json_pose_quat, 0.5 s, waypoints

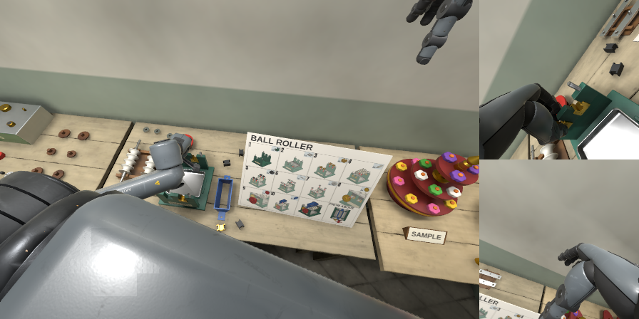R 521 -123 1379, 1 0 -100, 100 0 1, 96, tips 17 -13 122, 29 106 123, 6 107 125, -18 107 121. L 394 371 904, -5 29 -95, -98 -17 0, 11, tips 16 -32 123, 25 -60 125, 6 -60 124, -14 -43 56. Base. Head 22 60. Camera 112 24 1548, 46 18 -87, 37 -93 0
{"right": {"position": [0.521, -0.123, 1.379], "rotation": [0.002, 0.707, 0.707, 0.002], "gripper": 0.096, "thumb": [0.017, -0.013, 0.122], "index": [0.029, 0.106, 0.123], "middle": [0.006, 0.107, 0.125], "ring": [-0.018, 0.107, 0.121]}, "left": {"position": [0.394, 0.371, 0.904], "rotation": [0.097, -0.757, 0.635, 0.116], "gripper": 0.011, "thumb": [0.016, -0.032, 0.123], "index": [0.025, -0.060, 0.125], "middle": [0.006, -0.060, 0.124], "ring": [-0.014, -0.043, 0.056]}, "base": [0.000, 0.000, 0.000], "head": [0.379, 1.051]}

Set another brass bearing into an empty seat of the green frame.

{"left": {"position": [0.393, 0.372, 0.896], "gripper": 0.001, "thumb": [0.016, -0.035, 0.122], "index": [0.025, -0.058, 0.124], "middle": [0.006, -0.059, 0.123], "ring": [-0.013, -0.043, 0.056]}}
